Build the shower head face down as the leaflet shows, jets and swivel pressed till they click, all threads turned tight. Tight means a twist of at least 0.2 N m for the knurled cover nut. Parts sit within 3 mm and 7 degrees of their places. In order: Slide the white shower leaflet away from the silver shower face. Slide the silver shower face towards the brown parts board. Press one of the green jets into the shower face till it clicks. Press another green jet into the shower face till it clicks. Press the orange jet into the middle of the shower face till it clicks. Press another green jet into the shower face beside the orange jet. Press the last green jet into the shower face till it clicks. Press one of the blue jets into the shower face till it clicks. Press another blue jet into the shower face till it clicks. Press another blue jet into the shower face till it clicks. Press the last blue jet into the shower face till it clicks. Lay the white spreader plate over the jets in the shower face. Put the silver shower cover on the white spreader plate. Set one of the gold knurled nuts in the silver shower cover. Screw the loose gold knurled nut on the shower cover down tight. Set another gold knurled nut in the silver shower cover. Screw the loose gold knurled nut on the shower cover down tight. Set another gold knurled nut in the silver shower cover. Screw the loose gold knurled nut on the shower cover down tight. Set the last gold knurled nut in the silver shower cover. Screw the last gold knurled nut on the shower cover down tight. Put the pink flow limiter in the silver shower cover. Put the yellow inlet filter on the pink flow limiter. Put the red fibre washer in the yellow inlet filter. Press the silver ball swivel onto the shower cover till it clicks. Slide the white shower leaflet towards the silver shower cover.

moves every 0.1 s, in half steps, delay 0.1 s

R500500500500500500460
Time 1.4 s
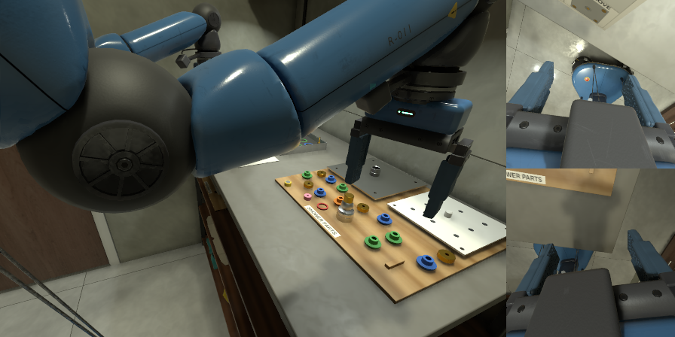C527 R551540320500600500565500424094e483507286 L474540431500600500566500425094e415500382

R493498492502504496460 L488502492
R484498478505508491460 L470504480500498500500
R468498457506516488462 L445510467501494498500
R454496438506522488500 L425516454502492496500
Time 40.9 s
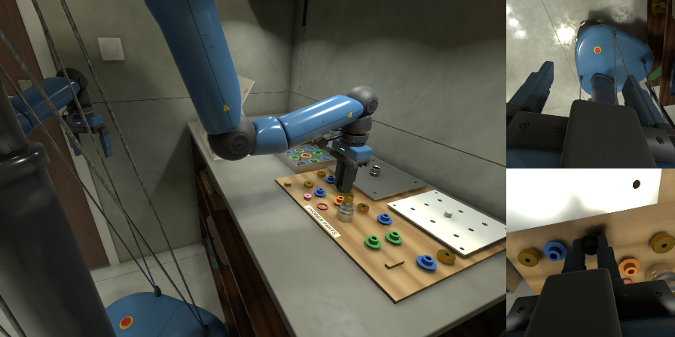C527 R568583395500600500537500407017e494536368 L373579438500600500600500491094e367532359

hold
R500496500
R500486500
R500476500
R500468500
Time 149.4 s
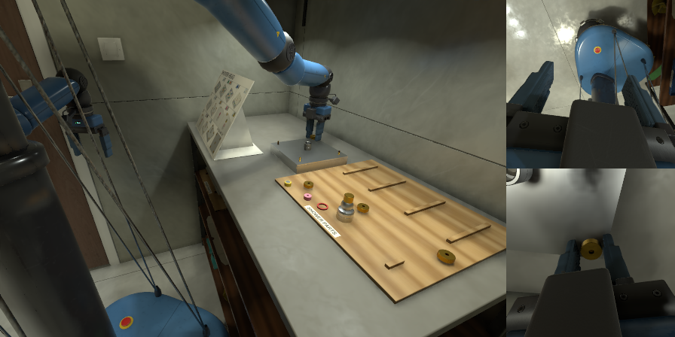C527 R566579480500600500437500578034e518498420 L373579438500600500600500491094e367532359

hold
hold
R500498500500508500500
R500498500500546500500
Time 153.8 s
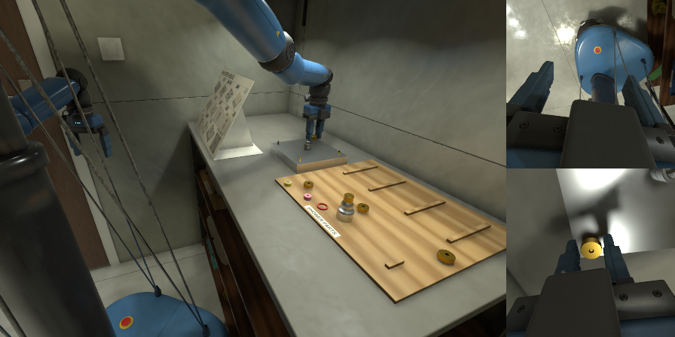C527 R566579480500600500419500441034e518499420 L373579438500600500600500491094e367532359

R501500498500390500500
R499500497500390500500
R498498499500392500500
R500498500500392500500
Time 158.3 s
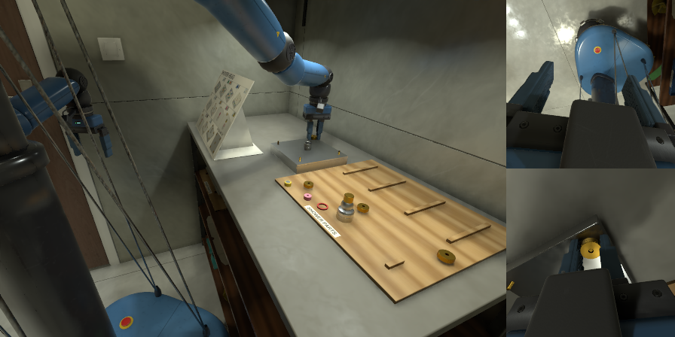C527 R566579480500600500600500493026e518499419 L373579438500600500600500491094e367532359

R500498500500610500500
R500498500500608500500
R500498500500608500500
R500498500500608500500
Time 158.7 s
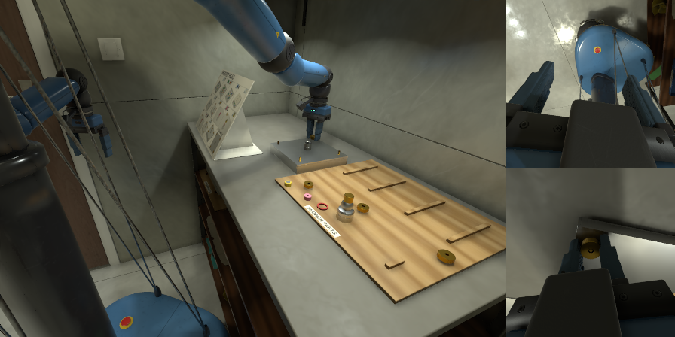C527 R566579480500600500553500415026e518499419 L373579438500600500600500491094e367532359

R500498500500608500500
R500498500500608500500
R500498500500610500500
R501498498500610500500
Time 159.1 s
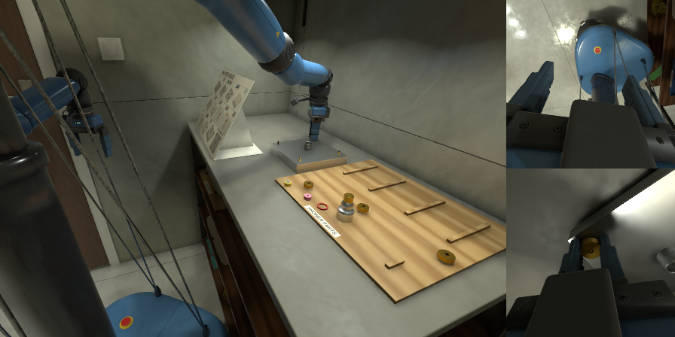C527 R566579480500600500483500401026e518499419 L373579438500600500600500491094e367532359

R501498498500608500500
R501498498500608500500
R501498498500610500500
R501498498500610500500
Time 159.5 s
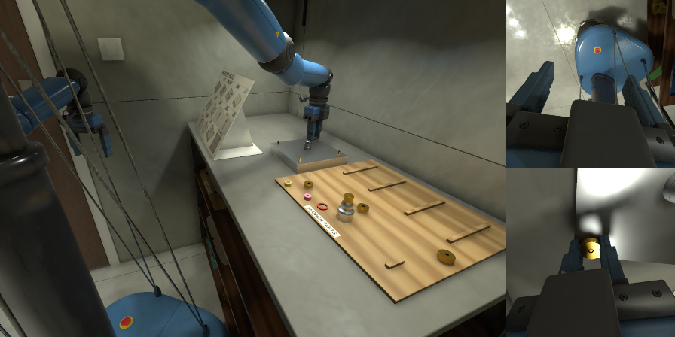C527 R566579480500600500416500446026e518499419 L373579438500600500600500491094e367532359

R501498498500608500500
R501498498500608500500
R501498498500602500510
R501498498500562500508
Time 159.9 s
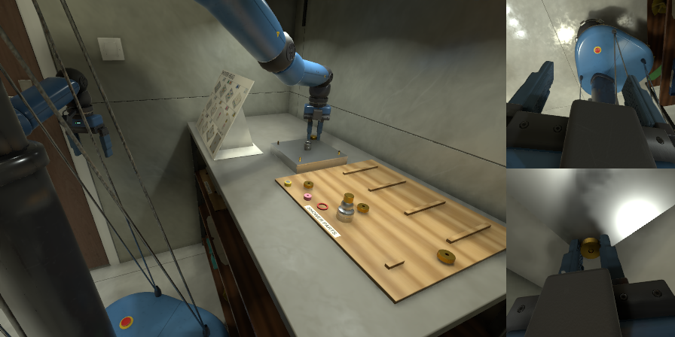C527 R566579480500600500406500534026e518498420 L373579438500600500600500491094e367532359

R501498498500522500500
hold
R498498499
hold
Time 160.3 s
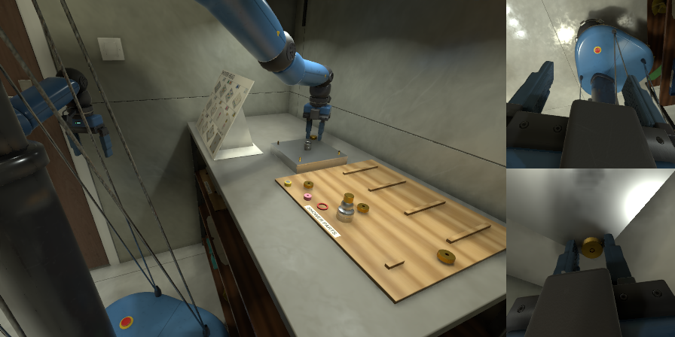C527 R566579480500600500410500544034e518498420 L373579438500600500600500491094e367532359

R497500501500490500500
R500500500500452500500
R500500500500412500500
R500500500500396500500
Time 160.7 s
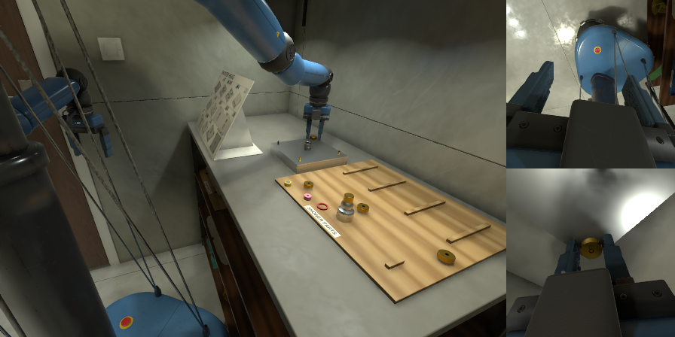C527 R566579480500600500402500519034e518499419 L373579438500600500600500491094e367532359

R500500500500392500500
R500498500500390500500
R500498500500390500500
R498500499500392500500
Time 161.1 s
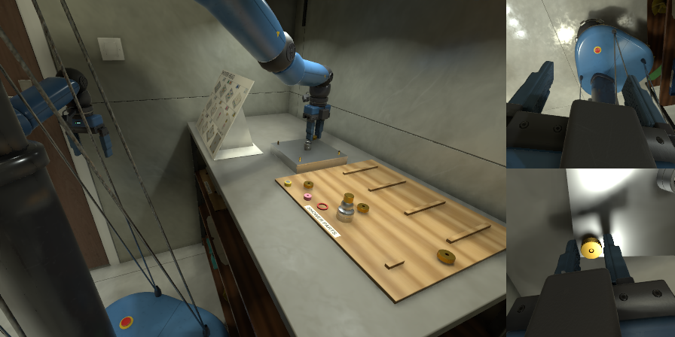C527 R566579480500600500420500440034e518499420 L373579438500600500600500491094e367532359

R500500500500392500500
R500500500500390500500
R500498500500390500500
R498500499500392500500
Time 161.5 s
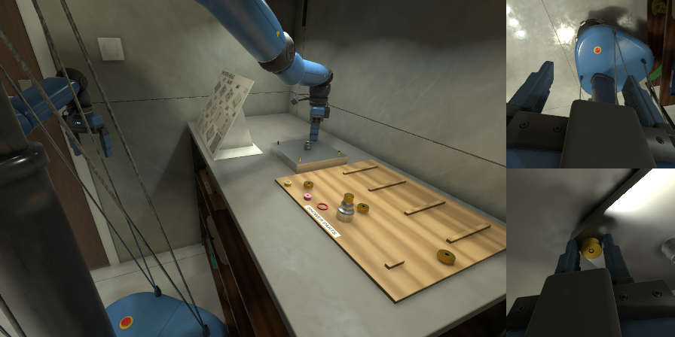C527 R566579480500600500501500400034e518499419 L373579438500600500600500491094e367532359

R500500500500392500500
R500500500500392500500
R500498500500392500500
R501498498500390500500
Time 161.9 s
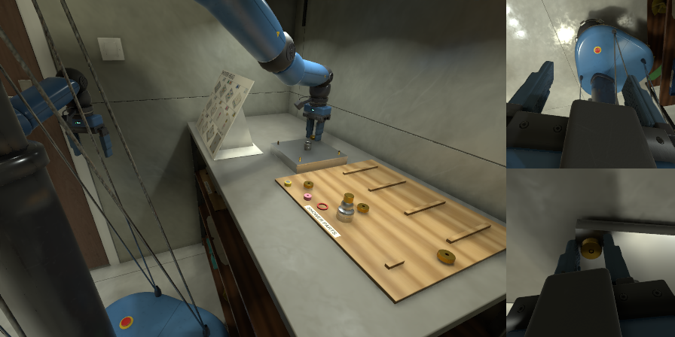C527 R566579480500600500574500433034e518499419 L373579438500600500600500491094e367532359

R501498498500390500500
R500500500500392500500
R500500500500392500500
R498498499500390500500
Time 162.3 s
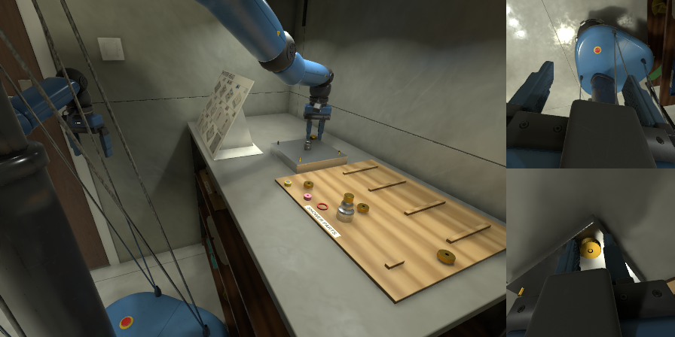C527 R566579480500600500600500500034e518498420 L373579438500600500600500491094e367532359

R498498499500390500500
R500500500500392500500
R500500500501392498500
R500500500501392498500
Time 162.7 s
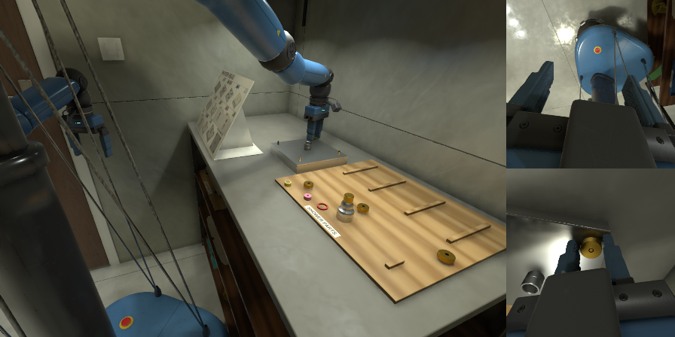C527 R566579480500600500567500574034e519498420 L373579438500600500600500491094e367532359

R500500500500390500500
R500498500500390500500
R500500500500400500500
R500500500500438500500
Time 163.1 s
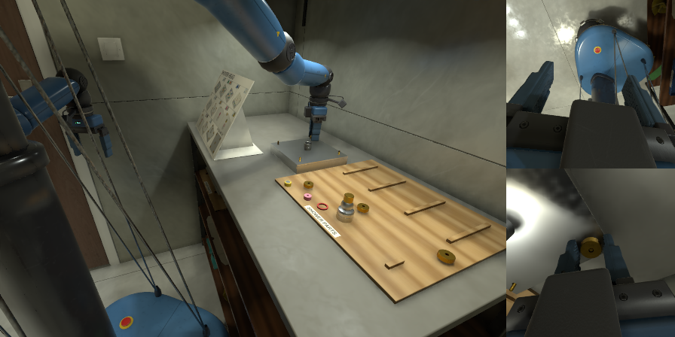C527 R566579480500600500490500600034e518499419 L373579438500600500600500491094e367532359

R500498500500478500500
hold
hold
R500500500500500500466
hold
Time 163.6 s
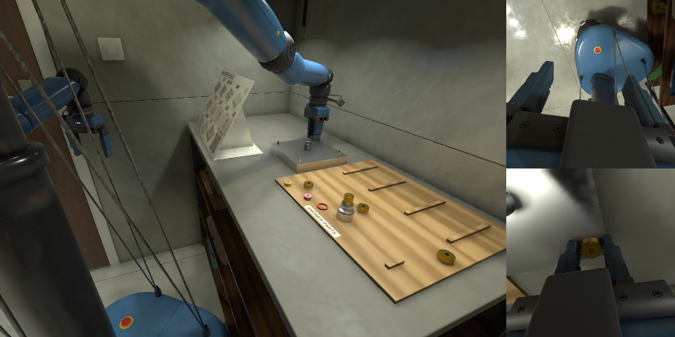C527 R566579480500600500472500596034e518498420 L373579438500600500600500491094e367532359

hold
hold
R500498500500508500500
R500498500500546500500
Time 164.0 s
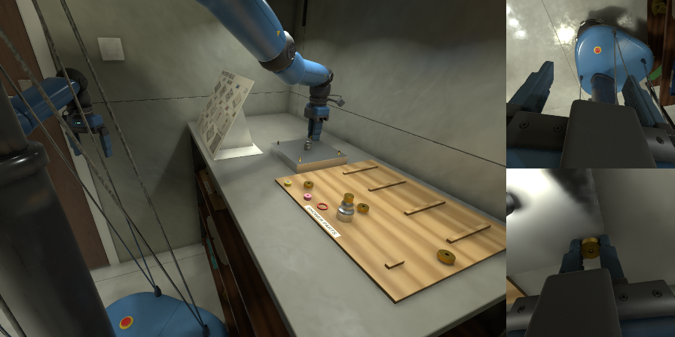C527 R566579480500600500472500596026e518498420 L373579438500600500600500491094e367532359

R500498500500584500500
R500498500500600500500
R500498500500604500500
R500498500500604500500
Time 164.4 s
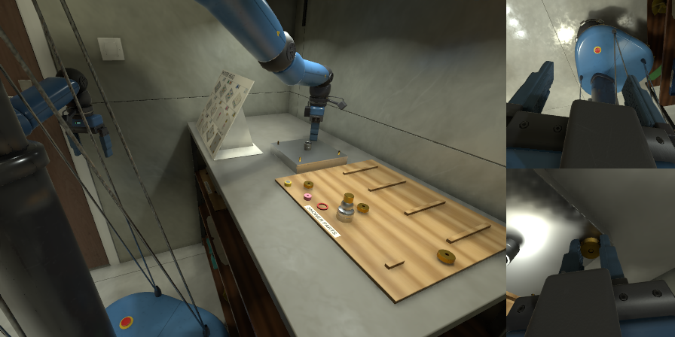C527 R566579480500600500534500594025e518498420 L373579438500600500600500491094e367532359

R500498500500604500500
R500498500500604500500
R500498500500604500500
R500498500500604500500
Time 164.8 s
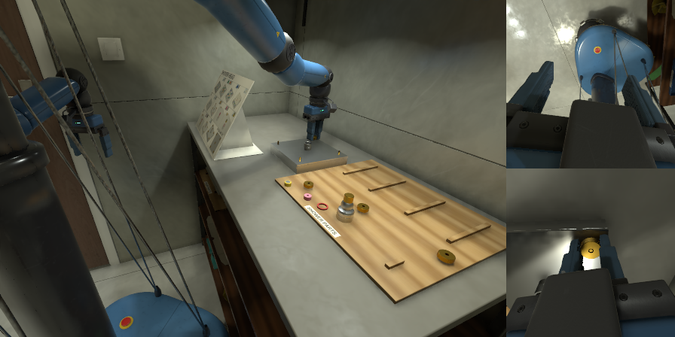C527 R566579480500600500595500532025e518499419 L373579438500600500600500491094e367532359

R500498500500604500500
R500498500500604500500
R500498500500604500500
R500498500500604500500
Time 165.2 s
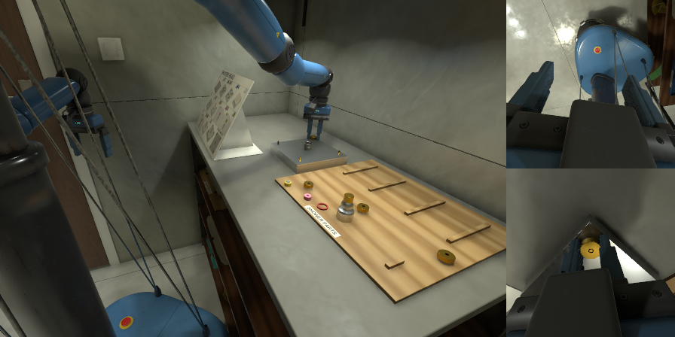C527 R566579480500600500593500463025e518499419 L373579438500600500600500491094e367532359

R500498500500604500500
R500498500500604500500
R500498500500604500500
R500498500500604500500
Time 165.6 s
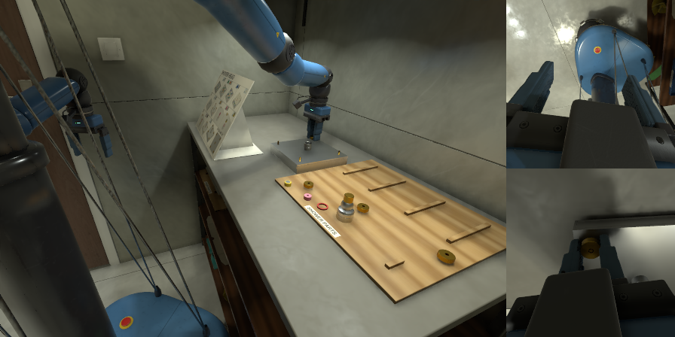C527 R566579480500600500529500404025e518499419 L373579438500600500600500491094e367532359

R500498500500604500500
R500498500500604500500
R500498500500600500500
R500498500500584500500
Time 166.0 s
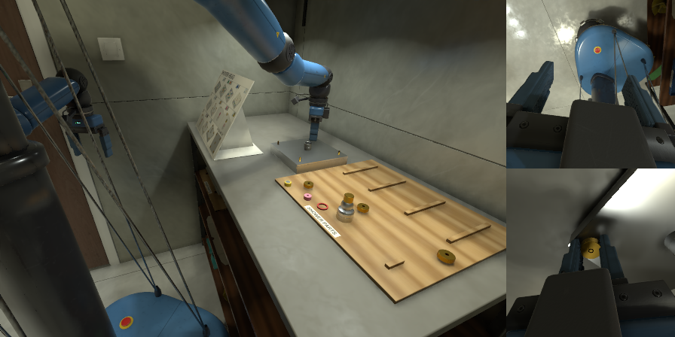C527 R566579480500600500453500412025e518499419 L373579438500600500600500491094e367532359

R500498500500568500500
R500498500500560500500
R500498500500560500500
R500498500500560500500
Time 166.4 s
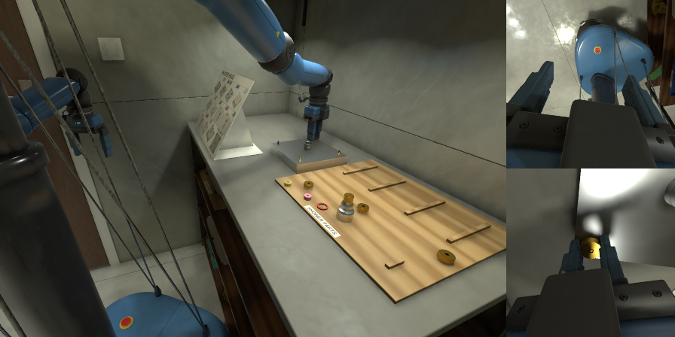C527 R566579480500600500421500439025e518499420 L373579438500600500600500491094e367532359

R500498500500556500500
R501498498500536500500
R501498498500516500500
hold
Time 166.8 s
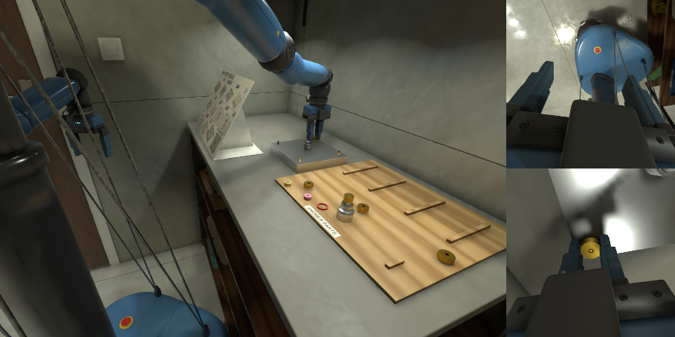C527 R566579480500600500406500467026e518498420 L373579438500600500600500491094e367532359

R500498500
R500498500500504500500
R500498500500518500500
R500498500500530500500
R500498500500524500500
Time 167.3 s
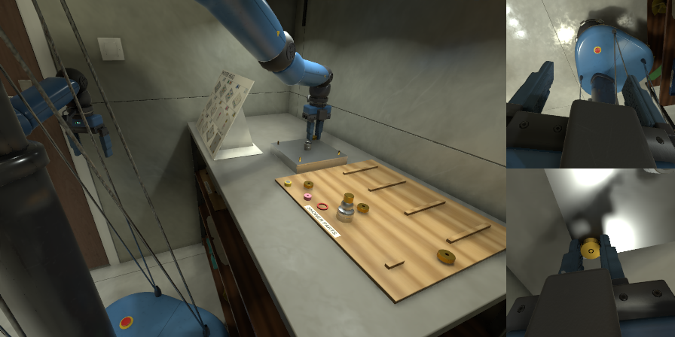C527 R566579480500600500403500475026e518498420 L373579438500600500600500491094e367532359

hold
hold
hold
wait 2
R500496500
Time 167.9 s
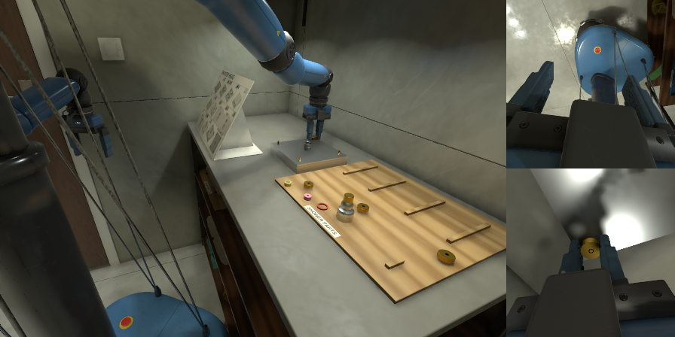C527 R566579480500600500402500482026e518498420 L373579438500600500600500491094e367532359

hold
hold
R500496500500500500512
hold
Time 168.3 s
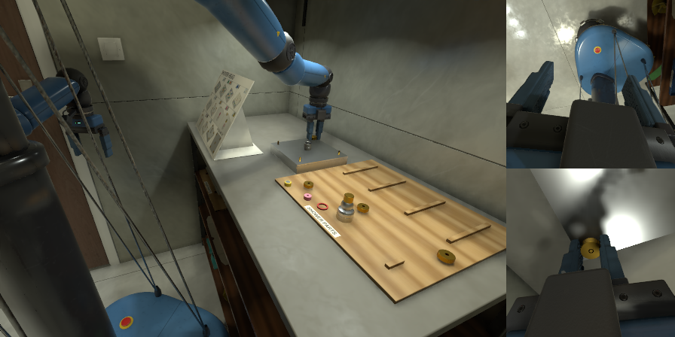C527 R566579480500600500402500482026e518498420 L373579438500600500600500491094e367532359

hold
hold
R498498499
R500490500
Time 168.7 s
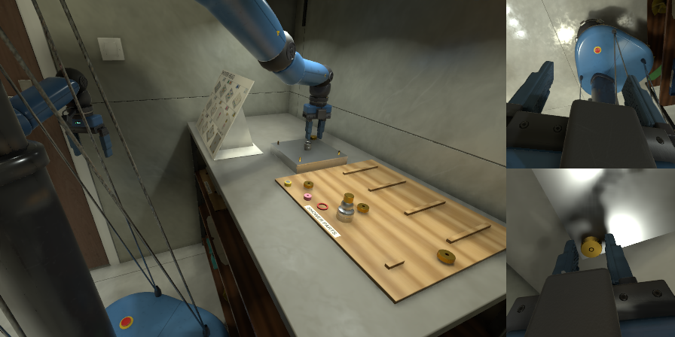C527 R566578480500600500402500482038e518498420 L373579438500600500600500491094e367532359

R500478500
R498468499
R497464493500498500500
R491472469500482500500
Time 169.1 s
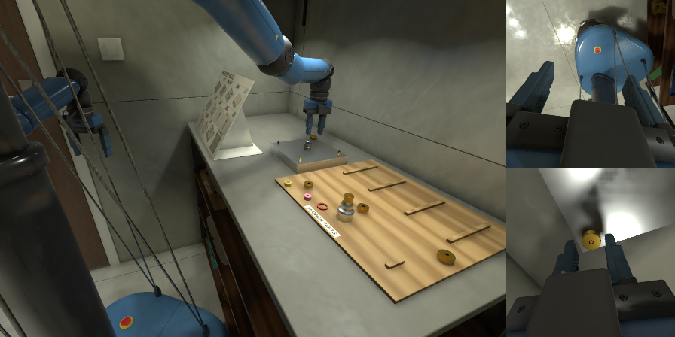C527 R566573480500600500402500482038e517501419 L373579438500600500600500491094e367532359

R485486441500462500500
R479496416500448500500
R475498401500440500500
R472500395499436502500
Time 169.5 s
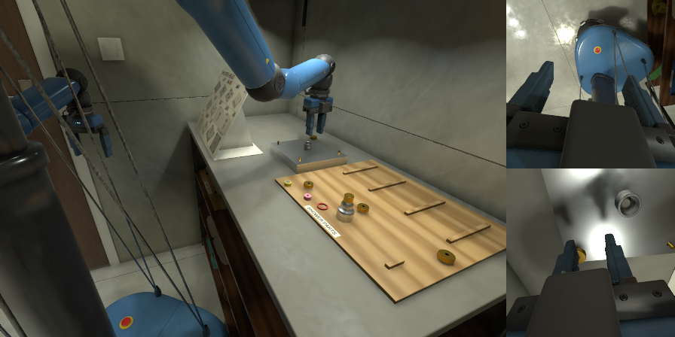C527 R561569463501600501415501448038e509519403 L373579438500600500600500491094e367532359

R473502396499434502500
R473502396499434502500
R473502396497436501500
R473502396498434499500
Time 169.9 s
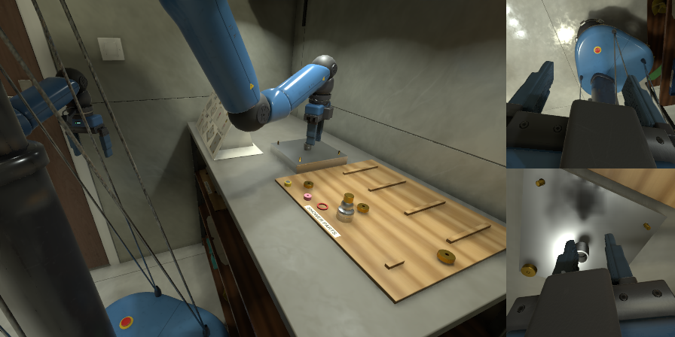C527 R556569443500600501445501417038e502529391 L373579438500600500600500491094e367532359

R473502396499434497500
R475502397500436496500
R475502397500434496500
R476500400499434494500
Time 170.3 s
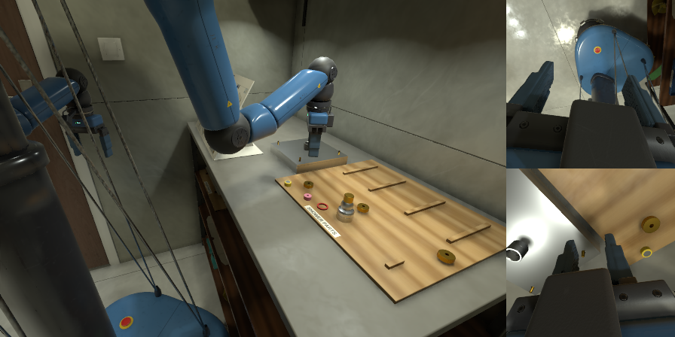C527 R551570421503600502491502400038e491536375 L373579438500600500600500491094e367532359

R476500402499436494500
R481504422498450496500
R486508447496468500500
R494508472497484501500
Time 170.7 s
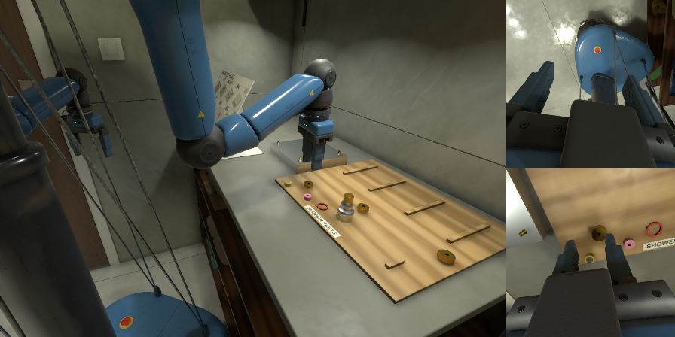C527 R546570402505600503533501406038e479539364 L373579438500600500600500491094e367532359

R498504492
hold
hold
R500518500499500502500
